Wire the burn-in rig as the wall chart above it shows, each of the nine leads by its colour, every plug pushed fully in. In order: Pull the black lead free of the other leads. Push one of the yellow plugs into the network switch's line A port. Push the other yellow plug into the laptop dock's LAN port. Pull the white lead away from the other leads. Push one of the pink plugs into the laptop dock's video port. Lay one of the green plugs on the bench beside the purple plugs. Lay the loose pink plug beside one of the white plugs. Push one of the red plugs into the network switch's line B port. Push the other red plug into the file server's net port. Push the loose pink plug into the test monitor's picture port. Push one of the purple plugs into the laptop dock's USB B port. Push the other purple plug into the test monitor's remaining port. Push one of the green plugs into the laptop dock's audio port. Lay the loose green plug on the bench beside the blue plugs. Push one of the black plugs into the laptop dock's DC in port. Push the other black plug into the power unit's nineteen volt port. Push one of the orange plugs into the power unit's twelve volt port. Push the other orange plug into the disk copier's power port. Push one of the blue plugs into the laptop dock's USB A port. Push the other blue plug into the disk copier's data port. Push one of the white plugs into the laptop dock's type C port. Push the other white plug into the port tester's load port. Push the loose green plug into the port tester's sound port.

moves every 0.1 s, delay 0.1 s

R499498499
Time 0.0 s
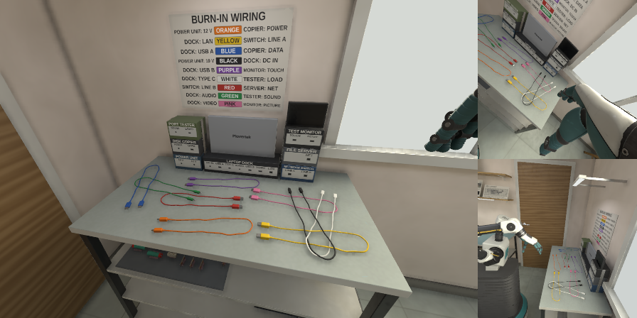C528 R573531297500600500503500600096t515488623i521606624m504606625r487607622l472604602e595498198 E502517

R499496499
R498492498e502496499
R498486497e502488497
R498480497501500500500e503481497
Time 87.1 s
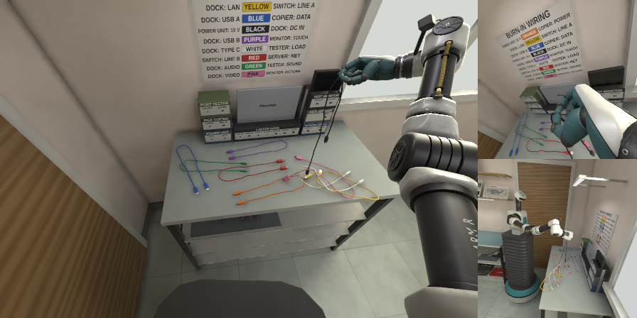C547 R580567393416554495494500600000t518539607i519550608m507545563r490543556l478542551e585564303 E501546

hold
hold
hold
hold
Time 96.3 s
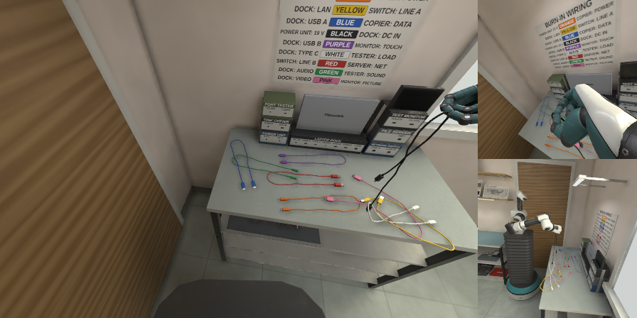C547 R613561335416554500499499600000t518539607i519550608m507545563r490543556l478542551e628554237 E501546

hold
hold
hold
hold
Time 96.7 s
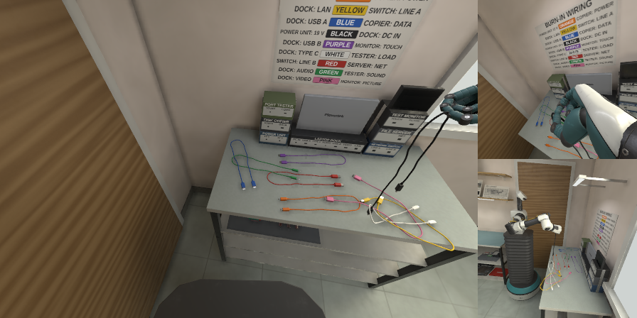C547 R613561335416554500499499600000t518539607i519550608m507545563r490543556l478542551e628554237 E501546

hold
hold
hold
hold
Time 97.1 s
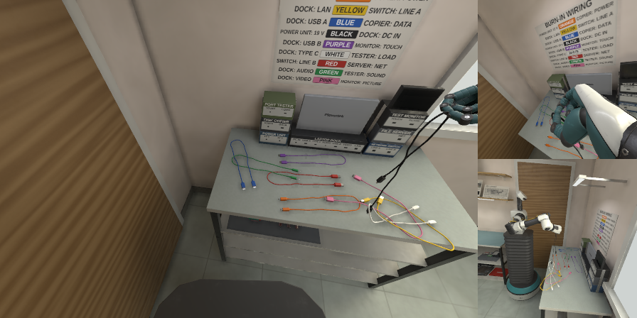C547 R613561335416554500499499600000t518539607i519550608m507545563r490543556l478542551e628554237 E501546

hold
hold
hold
hold
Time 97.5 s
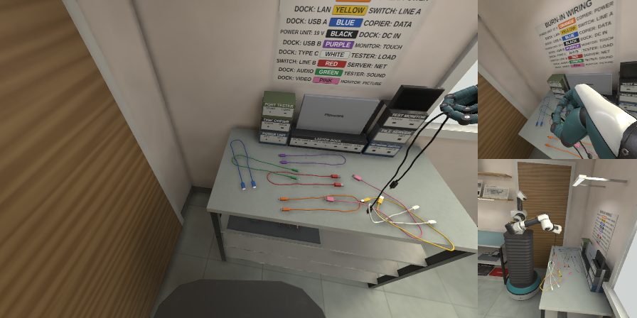C547 R613561335416554500499499600000t518539607i519550608m507545563r490543556l478542551e628554237 E501546

hold
hold
hold
hold
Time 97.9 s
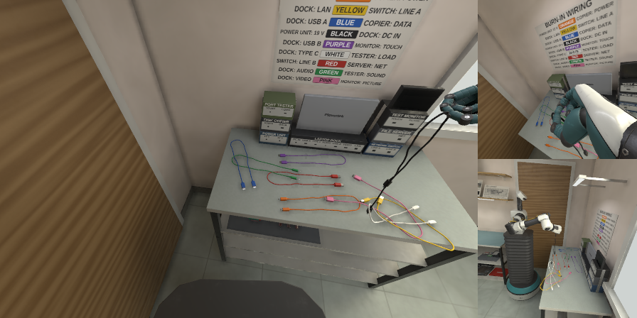C547 R613561335416554500499499600000t518539607i519550608m507545563r490543556l478542551e628554237 E501546

hold
hold
hold
hold
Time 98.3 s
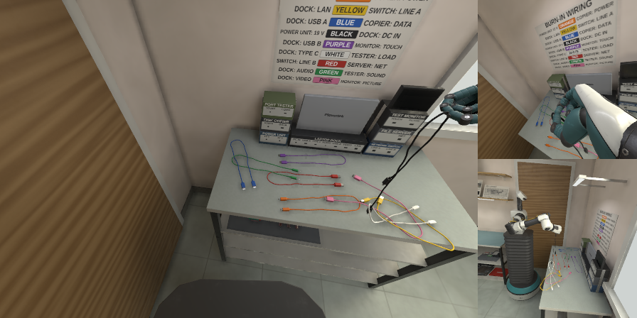C547 R613561335416554500499499600000t518539607i519550608m507545563r490543556l478542551e628554237 E501546

hold
hold
hold
hold
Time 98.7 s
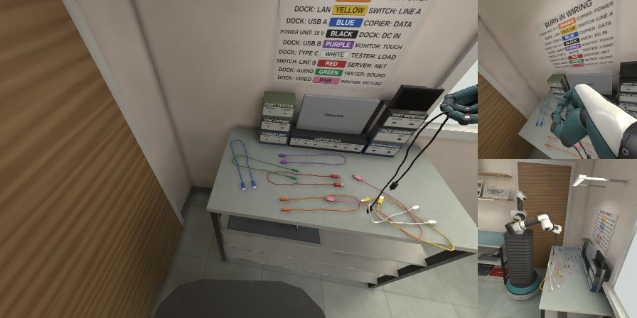C547 R613561335416554500499499600000t518539607i519550608m507545563r490543556l478542551e628554237 E501546

hold
hold
hold
hold
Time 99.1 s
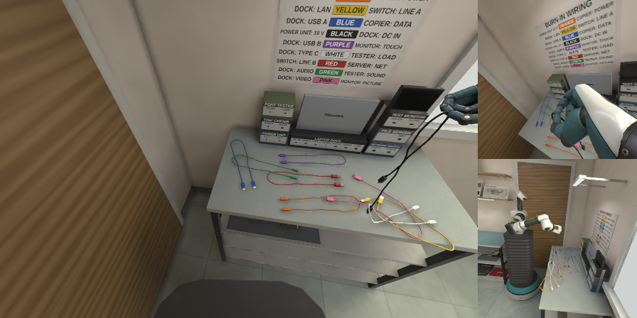C547 R613561335416554500499499600000t518539607i519550608m507545563r490543556l478542551e628554237 E501546

hold
hold
hold
hold
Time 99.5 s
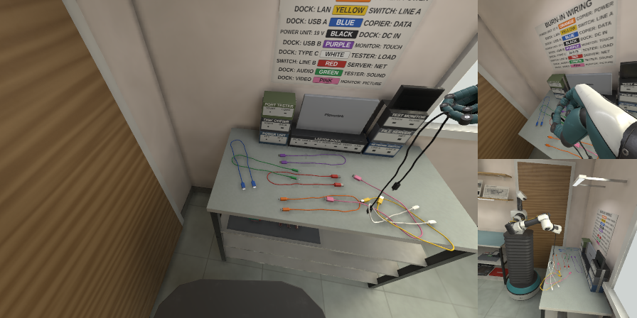C547 R613561335416554500499499600000t518539607i519550608m507545563r490543556l478542551e628554237 E501546

hold
hold
hold
hold
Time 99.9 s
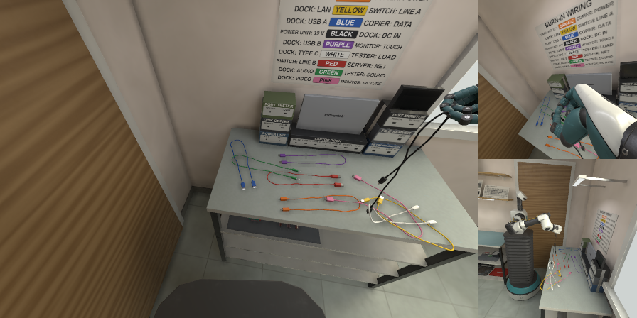C547 R613561335416554500499499600000t518539607i519550608m507545563r490543556l478542551e628554237 E501546

hold
hold
hold
hold
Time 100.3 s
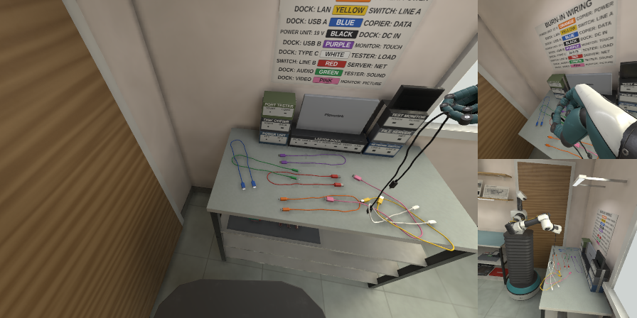C547 R613561335416554500499499600000t518539607i519550608m507545563r490543556l478542551e628554237 E501546

hold
hold
hold
hold
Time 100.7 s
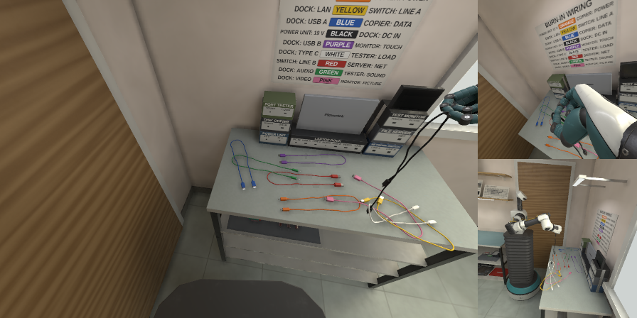C547 R613561335416554500499499600000t518539607i519550608m507545563r490543556l478542551e628554237 E501546

hold
hold
hold
hold
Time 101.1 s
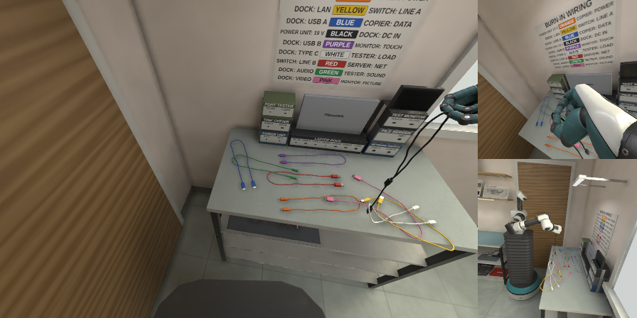C547 R613561335416554500499499600000t518539607i519550608m507545563r490543556l478542551e628554237 E501546

hold
hold
hold
hold
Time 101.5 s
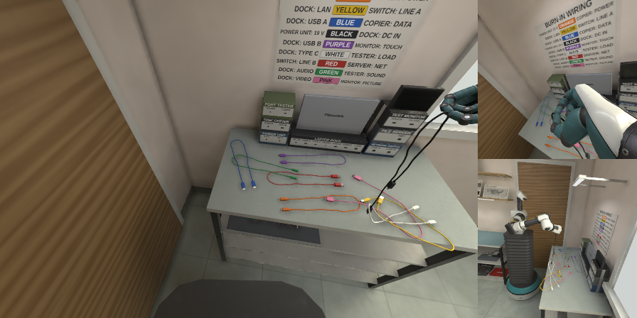C547 R613561335416554500499499600000t518539607i519550608m507545563r490543556l478542551e628554237 E501546

hold
R498498500
R496498500 B500499499
R494499501 B500497498
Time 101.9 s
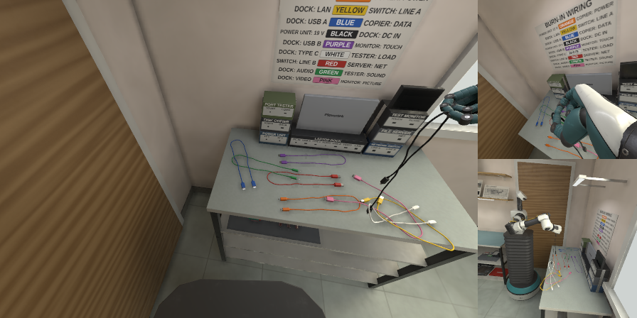C547 R613561336416554500499499600000t518539607i519550608m507545563r490543556l478542551e628555238 E501546

R492499502500499500500 B500495497
R490499504 B499494496
R487498505500499500500 B499492495
R484498505 B499490494
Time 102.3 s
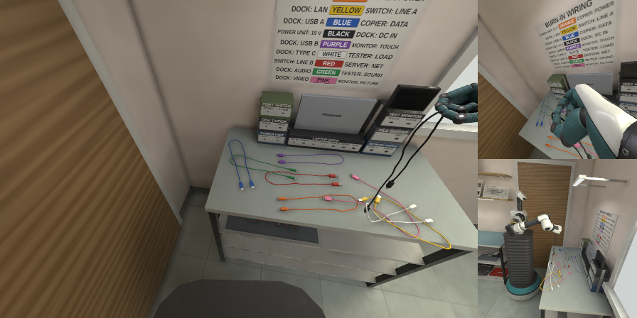C547 R611561337416554499498499600000t518539607i519550608m507545563r490543556l478542551e628557239 E501546

R482498506500499500500 B499489493
R481499507500498500500 B498488492
R478498508500498500500 B498487491
R477498508500498500500 B498486490
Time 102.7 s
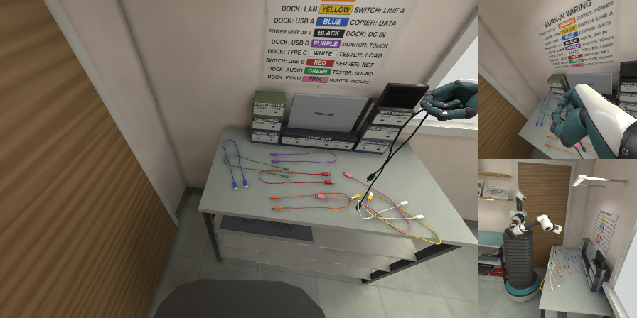C547 R604561339416554497496500600000t518539607i519550608m507545563r490543556l478542551e627563243 E501546

R475498508500498500500 B499485490
R474498509500498500500 B499484490
R474499509500498500500 B498483489
R474499509500498500500 B498483489
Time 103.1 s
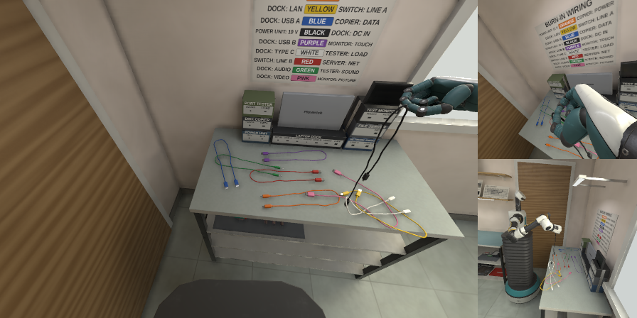C547 R594561343416554495493500600000t518539607i519550608m507545563r490543556l478542551e625571249 E501546

R474498508500498500500 B498484489
R473498508500498500500 B498484489
R473498507500498500500 B498484489
R474498507500498500500 B498484490
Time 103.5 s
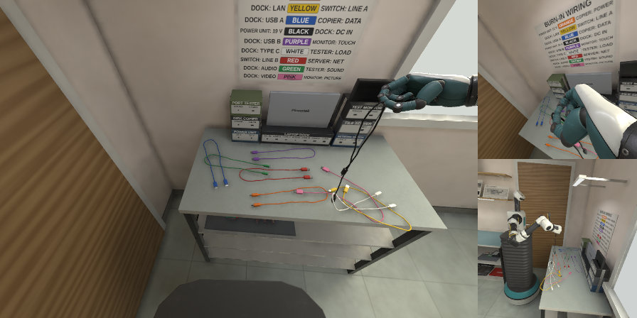C547 R583561347416554492490500600000t518539607i519550608m507545563r490543556l478542551e620579258 E501546

R477498507500498500500 B498485490
R478498506501498500500 B499486491
R479498505 B499487491
R480499505500499499500 B499488492
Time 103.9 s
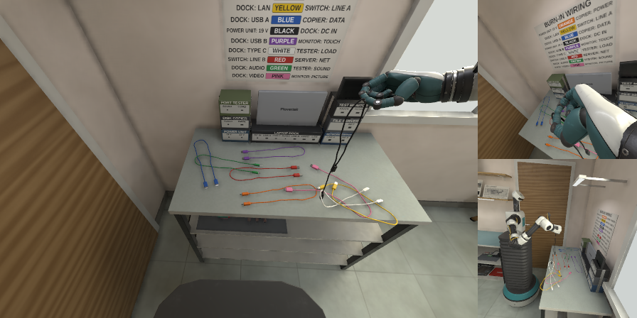C547 R574561350416554489487500599000t518539607i519550608m507545563r490543556l478542551e615585266 E501546

R482498503500498500500 B499490493
R484498502 B499491494
R488498502500499500500 B499493496
R490498501 B499494497
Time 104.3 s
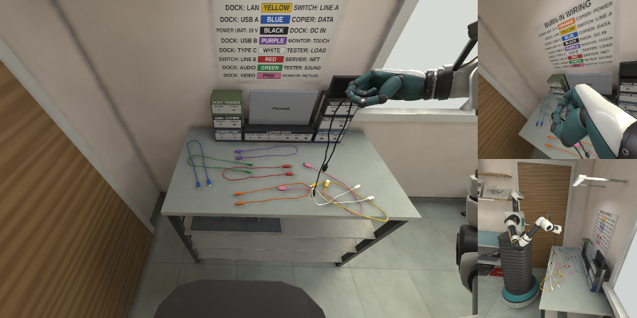C547 R567561352416554488485500599000t518539607i519550608m507545563r490543556l478542551e610588271 E501546

R493498501 B499496497
hold
hold
hold
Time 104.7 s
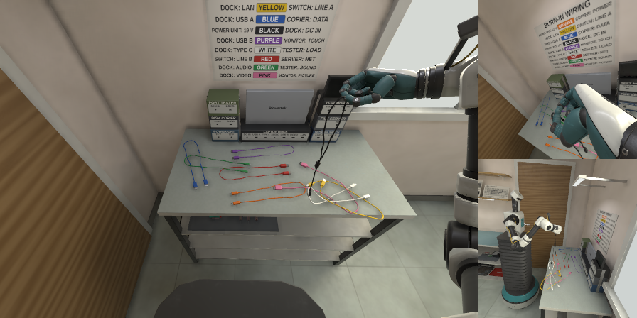C547 R564561352417554487485500599000t518539607i519550608m507545563r490543556l478542551e607590273 E501546

R498498499
hold
hold
hold
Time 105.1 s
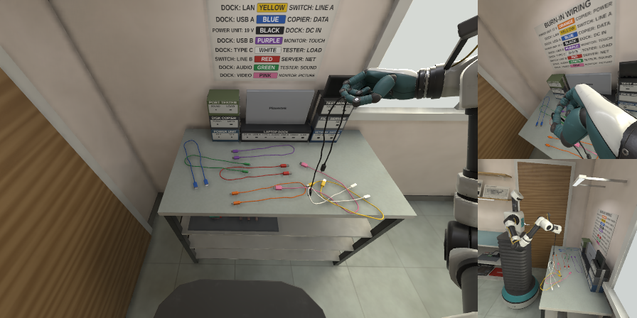C547 R564561352417554487485500599000t518539607i519550608m507545563r490543556l478542551e608590273 E501546

hold
hold
hold
hold
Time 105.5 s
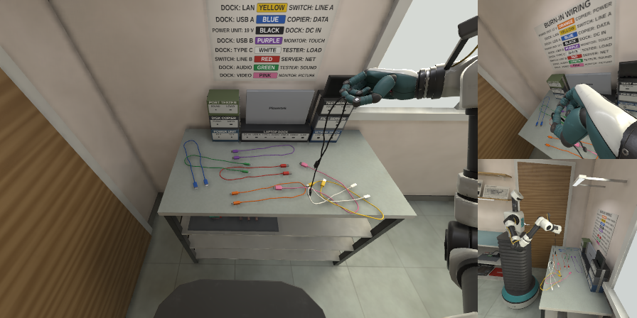C547 R564561352417554487485500599000t518539607i519550608m507545563r490543556l478542551e608590273 E501546

hold
hold
hold
hold
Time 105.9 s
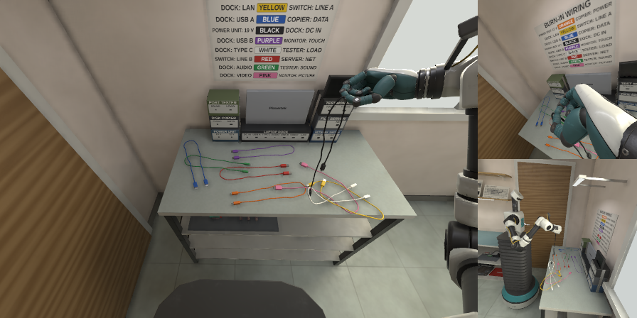C547 R564561352417554487485500599000t518539607i519550608m507545563r490543556l478542551e608590273 E501546

hold
hold
hold
hold
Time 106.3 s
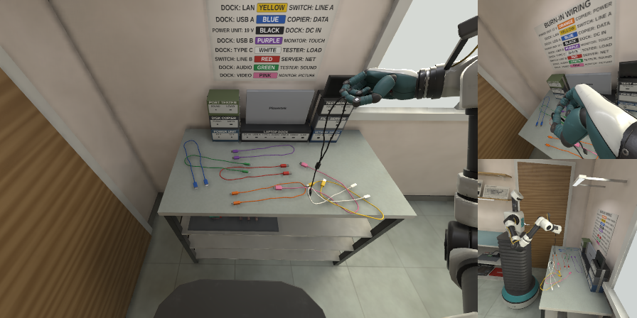C547 R564561352417554487485500599000t518539607i519550608m507545563r490543556l478542551e608590273 E501546

hold
hold
hold
hold
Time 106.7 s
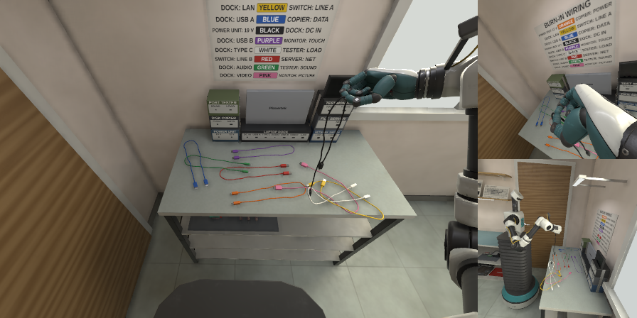C547 R564561352417554487485500599000t518539607i519550608m507545563r490543556l478542551e608590273 E501546

hold
hold
hold
hold
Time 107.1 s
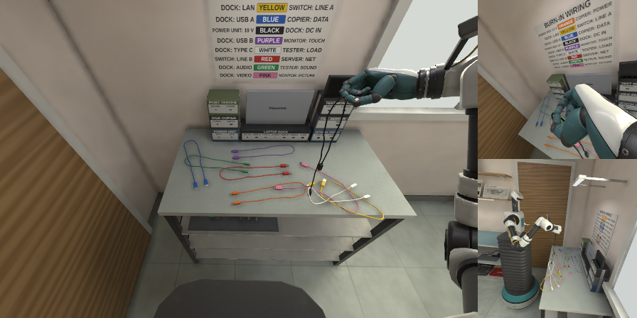C547 R564561352417554487485500599000t518539607i519550608m507545563r490543556l478542551e608590273 E501546

hold
hold
hold
R501503501500501499500
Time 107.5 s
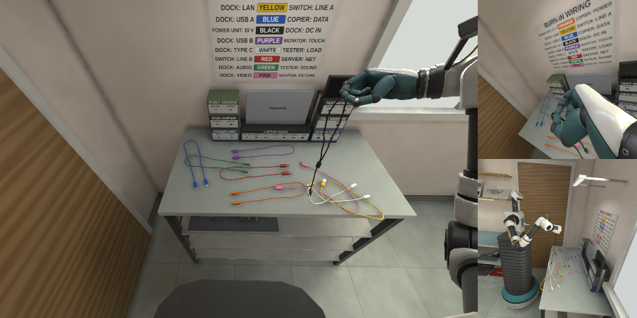C547 R564561352417554487485500599000t518539607i519550608m507545563r490543556l478542551e608590273 E501546

R505510503500502499500
R510518506500504499500
R515524508500506498500
R521528510500507497500
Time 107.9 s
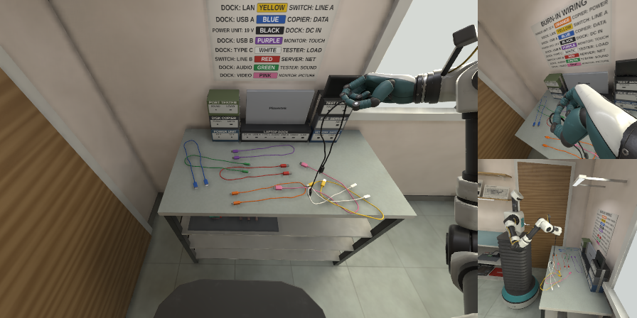C547 R567566354417555490488500599000t518539607i519550608m507545563r490543556l478542551e609591271 E501546

R525529510500507497500
R530527510500507496500
R534523509500507495500
R538518507500507495500
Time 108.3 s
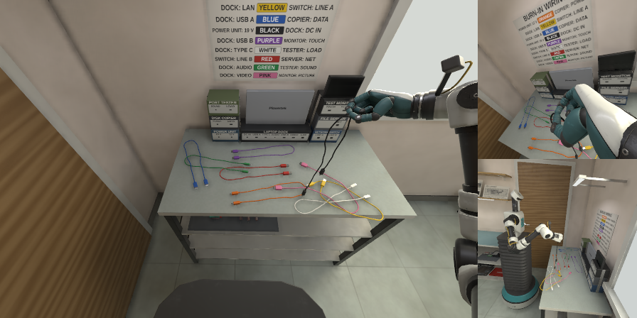C547 R578578359419558498498500600000t518539607i519550608m507545563r490543556l478542551e610593266 E501546

R540515505500506495500
R541512504500506495500
R541511503500505495500
R542512502500505494500
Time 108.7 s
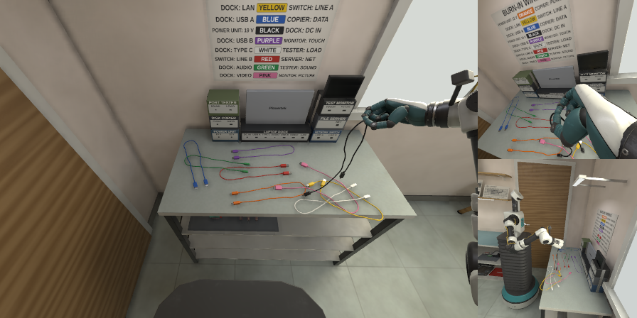C547 R595586362423563505507500600000t518539607i519550608m507545563r490543556l478542551e613590264 E501546

R541514502500504494500
R539517503500504495500
R536520503499504496500
R534524503499504495500
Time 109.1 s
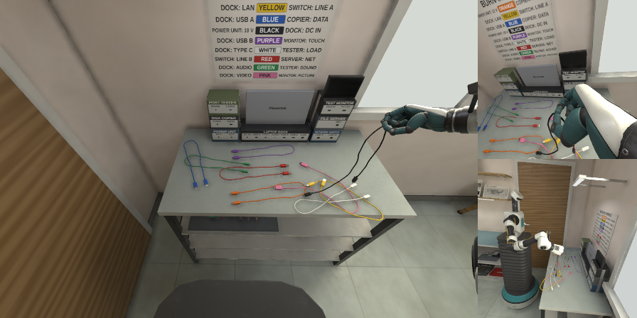C547 R611592364428568509512500599000t518539607i519550608m507545563r490543556l478542551e613588266 E501546

R532527502499504495500
R530529502500504496500
R528530502500503496500
R525527502499503496500
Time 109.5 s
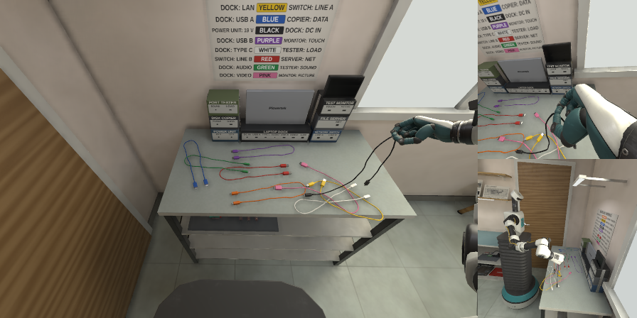C547 R628605366433573513519500598000t518539607i519550608m507545563r490543556l478542551e611586271 E501546

R519522502499503496500
R513515501
R507510499500501498500
R503504498
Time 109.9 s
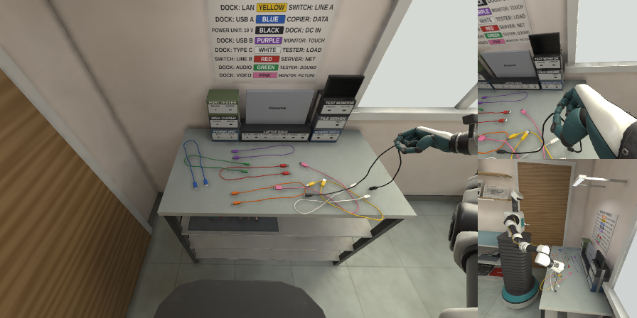C547 R638616367436576514522500598000t518539607i519550608m507545563r490543556l478542551e607581279 E501546

hold
hold
hold
hold
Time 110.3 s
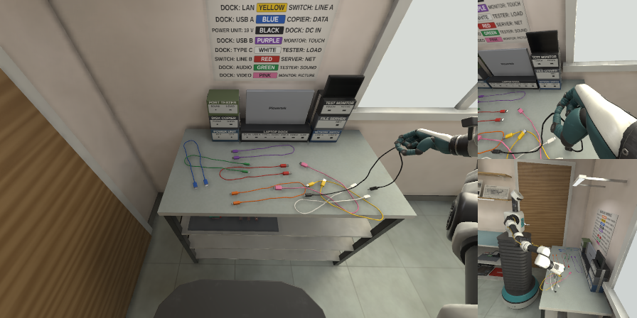C547 R639618367437576514522500598000t518539607i519550608m507545563r490543556l478542551e607579281 E501546

hold
R496497496
R496496496
hold
hold
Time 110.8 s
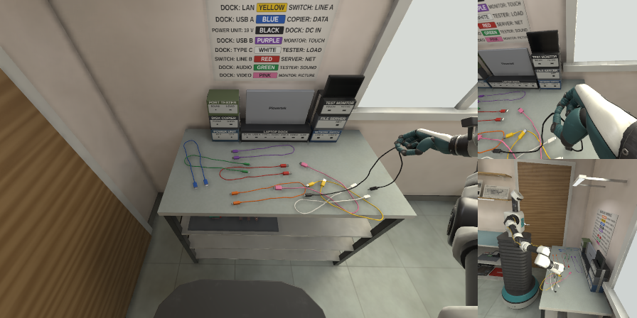C547 R639617367437576514522500598000t518539607i519550608m507545563r490543556l478542551e607581280 E501546

hold
R493492497
R486486496501499501500
R479478495501498502500
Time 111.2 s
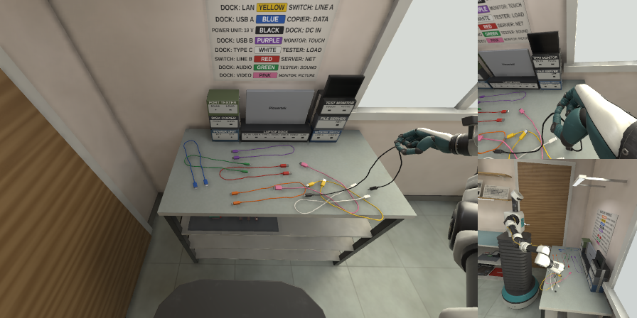C547 R637616367437576514522500598000t518539607i519550608m507545563r490543556l478542551e608582278 E501546

R472471495501497504500
R466466495501496504500
R460464495501496505500
R458465495501496505500
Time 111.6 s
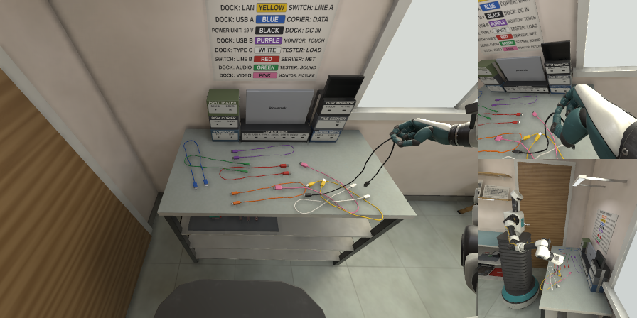C547 R625604365433573512518500598000t518539607i519550608m507545563r490543556l478542551e611587270 E501546

R456467494501495505500
R454469494501495506500
R453472494501495506500
R452475494500495505500
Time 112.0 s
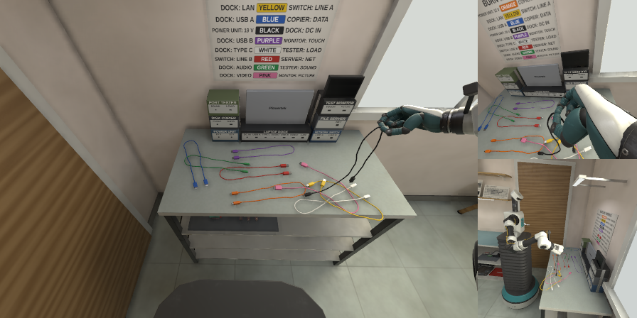C547 R606591363427568508511500599000t518539607i519550608m507545563r490543556l478542551e613589264 E501546

R451475494500495505500
R452474493500494505500
R454470492500493505500
R461464491500492504500
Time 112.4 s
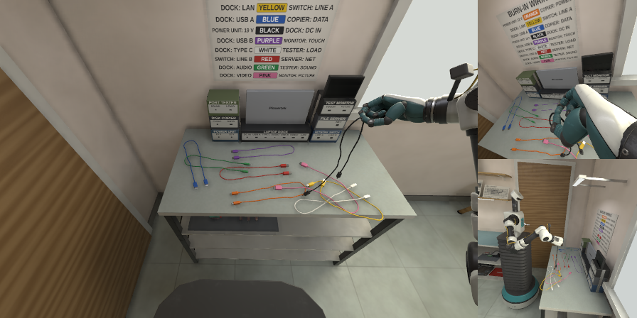C547 R588582361423563503504500600000t518539607i519550608m507545563r490543556l478542551e612591264 E501546

R467459490500491503500
R476460491500492502500
R483465492500494502500
R489473494500495502500
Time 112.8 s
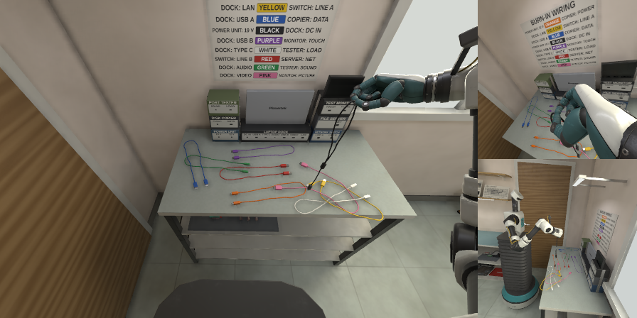C547 R574565357420559493492500600000t518539607i519550608m507545563r490543556l478542551e609589272 E501546

R493480495500496501500
R496489497
hold
hold
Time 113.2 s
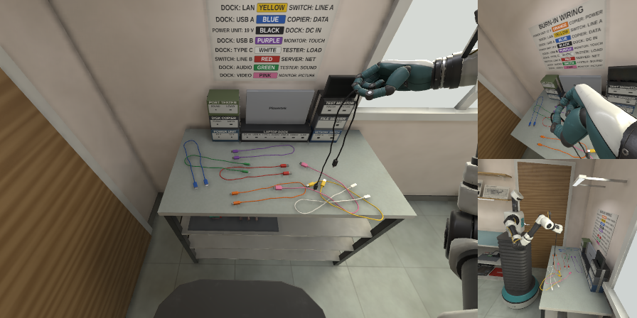C547 R572558355419558490488500599000t518539607i519550608m507545563r490543556l478542551e608586276 E501546

hold
hold
hold
R500499500
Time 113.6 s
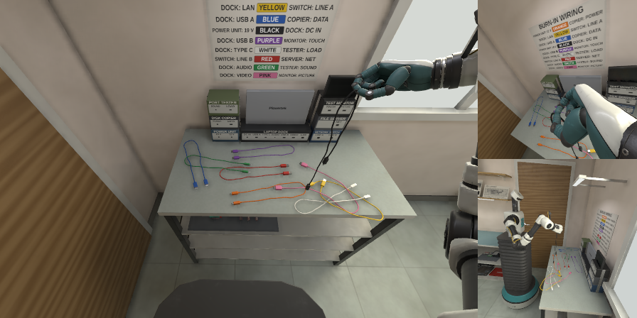C547 R572558355419558490488500599000t518539607i519550608m507545563r490543556l478542551e607586277 E501546

hold
hold
hold
hold
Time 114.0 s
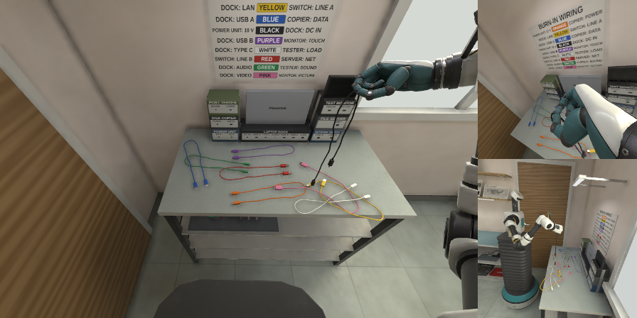C547 R572559355419558490488500599000t518539607i519550608m507545563r490543556l478542551e607586277 E501546

hold
hold
hold
hold
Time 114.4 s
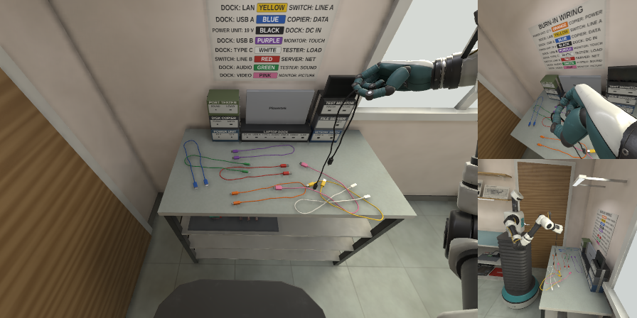C547 R572559355419558490488500599000t518539607i519550608m507545563r490543556l478542551e607586277 E501546

hold
hold
hold
hold
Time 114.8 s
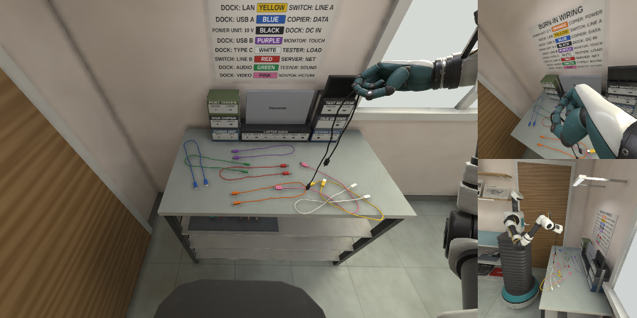C547 R572559355419558490488500599000t518539607i519550608m507545563r490543556l478542551e607586277 E501546

hold
B500500502
B500499509
B499497520
